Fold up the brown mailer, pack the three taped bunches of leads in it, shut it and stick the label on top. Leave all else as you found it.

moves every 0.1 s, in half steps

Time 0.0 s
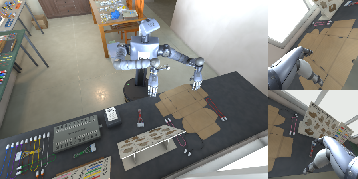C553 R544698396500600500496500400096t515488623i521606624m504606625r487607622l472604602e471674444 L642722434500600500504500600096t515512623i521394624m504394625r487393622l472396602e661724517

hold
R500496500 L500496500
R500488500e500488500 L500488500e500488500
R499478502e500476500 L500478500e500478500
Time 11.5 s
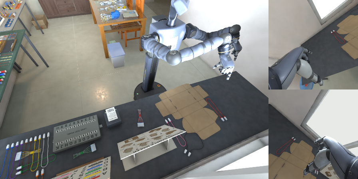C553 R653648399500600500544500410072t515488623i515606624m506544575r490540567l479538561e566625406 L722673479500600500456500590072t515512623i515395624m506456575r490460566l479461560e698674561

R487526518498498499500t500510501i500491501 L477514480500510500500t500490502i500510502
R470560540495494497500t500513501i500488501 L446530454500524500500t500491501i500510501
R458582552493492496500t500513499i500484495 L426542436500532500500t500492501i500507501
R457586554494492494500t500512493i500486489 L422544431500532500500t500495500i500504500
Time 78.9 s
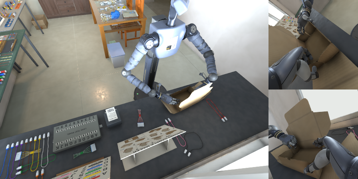C553 R600736404585541532546471416090t515491624i521595626m505596626r492596621l472592608e485707452 L655743416508598483590501544016t517475606i517431608m506457572r490459563l479462557e693691508

L501494503503500499500t498510501m500500504r500500502
L502490501m500499503
L503478499m500499501r500501501l500499501
L502456501m500500499r500501501
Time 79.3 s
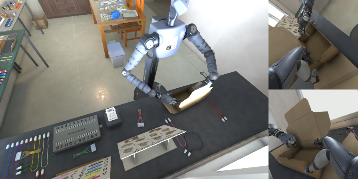C553 R600736404585541532546471416090t515491624i521595626m505596626r493596621l472592608e485707452 L656739417508598484590500544029t516483607i516422608m506456576r490459565l479461559e694690508

L509438505501498503500t500501500r500501501
L529434517501494505500
L552440533504488509500
L569454545507486511500
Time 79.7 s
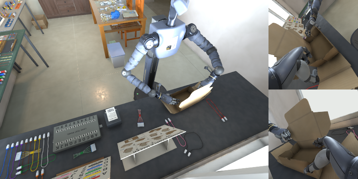C553 R600736404585541532546471416090t515491624i521595626m505596626r492596621l472592608e485707452 L663725422504599486587503550030t516484607i516422608m506456575r490460566l479461559e699684513

L576466552508484514500
L578470553508484514500
L578470553506484513500
L578470553506482513500
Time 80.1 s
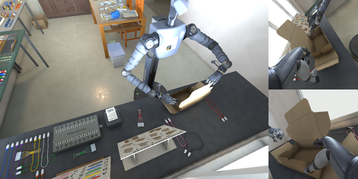C553 R600736404585541532546471416090t515491624i521595626m505596626r492596621l472592608e485707452 L679718434496599491579509560030t516484607i516422608m506456575r490460566l479461559e704677526

L569474545507484511500
L540486523505492507500
L511498504
L499502497
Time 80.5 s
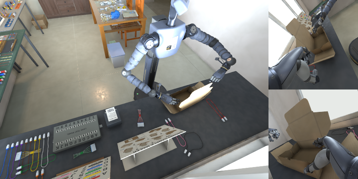C553 R600736404585541532546471416090t515491624i521595626m505596626r492596621l472592608e485707452 L686716439492599493576511565030t516484607i516422608m506456575r490460566l479461559e706673533

hold
hold
hold
L500498500
L499496502
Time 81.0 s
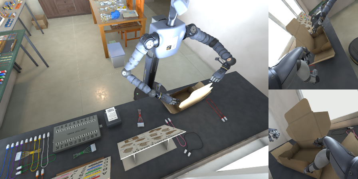C553 R600736404585541532546471416090t515491624i521595626m505596626r492596621l472592608e485707452 L686716439492599493576511564030t516484607i516422608m506456575r490460566l479461559e706673533

hold
hold
L499502497
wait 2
Lt501503505i500496507m499500506
Lt502511513i502486515m498493526
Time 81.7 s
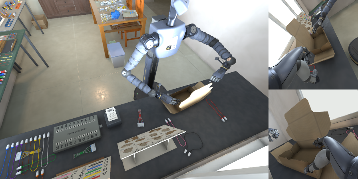C553 R600736404585541532546471416090t515491624i521595626m505596626r492596621l472592608e485707452 L686715439492599493576511564031t516485608i516421610m506457576r490460566l479461559e706673534

Lt501520516i505476515m499468545
Lt497523510i505479508m499444542
Lt499517502i506491502m500447522
Lt499508499i504497500m503471504
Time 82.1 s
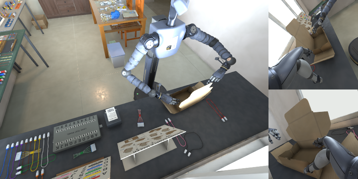C553 R600736404585541532546471416090t515491624i521595626m505596626r492596621l472592608e485707452 L686715439492599493576511564093t515509624i521395625m505407626r490460566l479461559e706673534

Lt500503499m502487499
hold
hold
hold
hold
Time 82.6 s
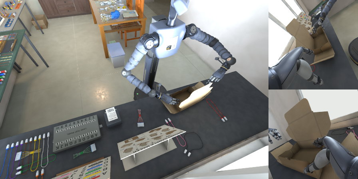C553 R600736404585541532546471416090t515491624i521595626m505596626r492596621l472592608e485707452 L686715439492599493576511564096t515512623i524396625m506394625r490460566l479461559e706673533

hold
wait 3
L509512505499496502500t500488501i500507500m500507500
L518524513498494503500t500483501i500512500m500512500
L522532518495492504500t500484501i500512500m500512500
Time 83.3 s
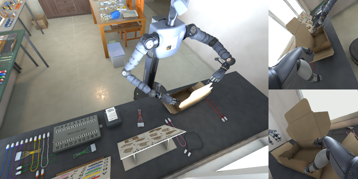C553 R600736404585541532546471416090t515491624i521595626m505596626r492596621l472592608e485707452 L688718441491599491574513566079t515499624i523406625m506403625r490460566l479461559e706673536

L522532518495492504500t500493500i500511500m500512500e500492528
L518534513494492506500t500494500i500506500m500511500
L516538512493494508500i500505500m500505500
L511558509487496514500t500499500i501500500
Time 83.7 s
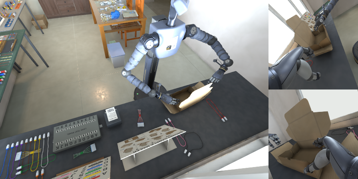C553 R600736404585541532546471416090t515491624i521595626m505596626r492596621l472592608e485707452 L692726444486598486569520569063t515492624i523414625m506414625r490460566l479461559e705673541

L509578508482496519500t500494500i500503500m500502500
L504594505478498522500t500499500i500502500
L502590501478498522500t500495500i500503500
L498558499485500514500t500501500i500501500
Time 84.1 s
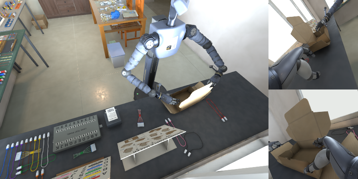C553 R600736404585541532546471416090t515491624i521595626m505596626r492596621l472592608e485707452 L692744445471591471563541566057t515488624i524417625m506415625r490460566l479461559e699685542

L499522497
Li500499500
hold
hold
hold
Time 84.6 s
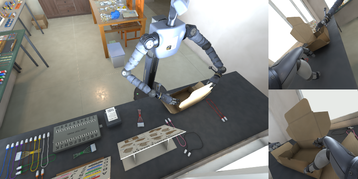C553 R600736404585541532546471416090t515491624i521595626m505596626r492596621l472592608e485707452 L692745444471591470563542565059t515490624i524416625m506416625r490460566l479461559e697688542

L480492486499502502500
L461484475498506503500
L450472471498502503500
L449462472495498504500e505492503
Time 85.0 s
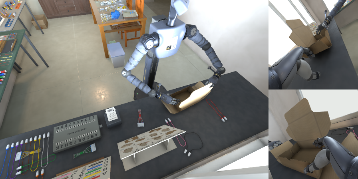C553 R600736404585541532546471416090t515491624i521595626m505596626r492596621l472592608e485707452 L684740440469590469563544563059t515490624i524416625m506416625r490460566l479461559e697688540

L449460472493502508500
L451464469491510511500
L451472464490518513500
L454482464490522513500
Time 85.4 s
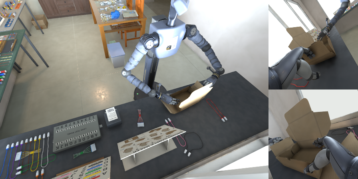C553 R600736404585541532546471416090t515491624i521595626m505596626r492596621l472592608e485707452 L673733433459585466565553554059t515490624i524416625m506416625r490460566l479461559e697690537

L457488466492522509500
L459492467494520506500
L458496469499518502500
L458498469500516500500
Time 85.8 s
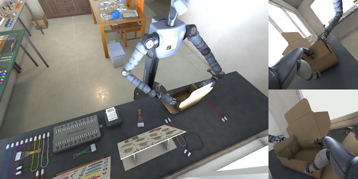C553 R600736404585541532546471416090t515491624i521595626m505596626r492596621l472592608e485707452 L664731427451582470570557543058t515490624i524417625m506416625r490460566l479461559e694694526

L457502470500514500500e493504457
L459504471501510498500
L456506472504506493500i500498500
L455508474506502490500t500498500i500501500m500502500
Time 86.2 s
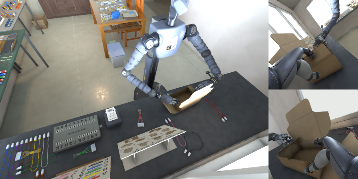C553 R600736404585541532546471416090t515491624i521595626m505596626r492596621l472592608e485707452 L655731421452584475574555539058t515490624i524416625m506417625r490460566l479461559e692695518

L464516482512500479500t500495500i500503500
L477522489515498470500t500490500i500506500m500503500r500499498l500500498
L487522495517500466500t501481498i499510499m500508499r500500497
L493520496518500464500t501480497i499511499m500510499r500500497l501500497
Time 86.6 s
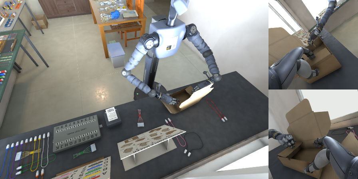C553 R600736404585541532546471416090t515491624i521595626m505596626r492596621l472592608e485707452 L651736420470594484583534544041t515478624i523423625m506421624r490460564l479461558e693693513

L497520498518500464500t501492499i500506500m500506500r500500497
L498520499517500466500t500498500m500504500r500500497l500500498
L498516499516500472500i500503500r500499498l500499498
L501510498511500481500t500499500i500504500m500503500l500499499
